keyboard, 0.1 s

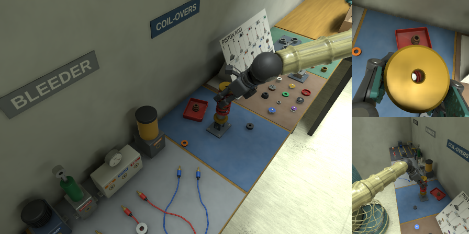R 182 630 670, -36 86 36, 71 0 70, 53. Camera 818, -1 74 67, 100 1 0

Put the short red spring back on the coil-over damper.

> f4 x9
